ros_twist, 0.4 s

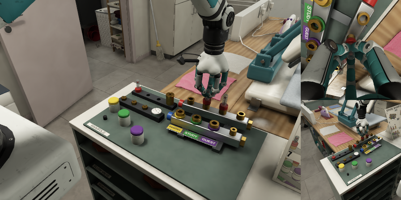R 688 -130 122, 0 0 -100, 88 -48 0, 8, tips 0 -12 145, 11 -4 145, 8 10 145, -7 10 145, -11 -4 145. Base. Camera 40 -318 538, 69 46 -56, 53 -85 -3

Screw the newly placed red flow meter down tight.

twist: {linear: {x: 0.000, y: 0.001, z: -0.001}, angular: {x: 0.00, y: -0.02, z: -2.01}}
gripper: {position: 0.019}
thumb: {thumb_x: 0.000, thumb_y: 0.000, thumb_z: 0.000}
index: {index_x: 0.000, index_y: 0.000, index_z: 0.000}
middle: {middle_x: 0.000, middle_y: 0.000, middle_z: 0.000}
ring: {ring_x: 0.000, ring_y: 0.000, ring_z: 0.000}
little: {little_x: 0.000, little_y: 0.000, little_z: 0.000}
cmd_vel: {linear: {x: 0.000, y: 0.000}, angular: {z: 0.000}}
